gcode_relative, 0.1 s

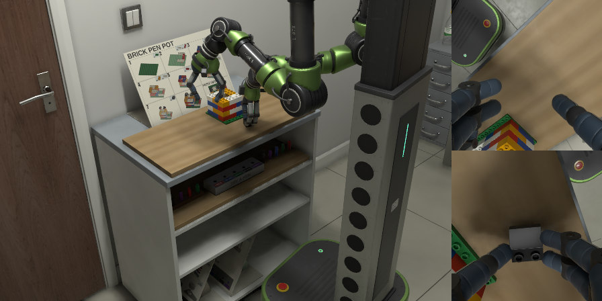R 394 39 54, 9 9 -99, -86 50 -3, 27, tips 0 -22 145, 12 21 147, -12 22 147. L 416 219 206, 0 0 -100, 82 57 0, 49, tips 0 34 145, 12 -32 146, -12 -32 146. Base. Camera -683 1331 930, 58 -63 -51, -75 -66 -3

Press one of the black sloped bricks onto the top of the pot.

T1 G91 G1 X0.0 Y0.0 Z0.0 A0.0 B0.0 C0.0 S9.6
T1 M100 (thumb) 0.0 4.2 -2.7
T1 M100 (index) 0.0 -4.1 -2.5
T1 M100 (middle) 0.0 -3.2 -2.2
T2 G91 G1 X0.0 Y0.0 Z0.0 A0.0 B0.0 C0.0 S48.6
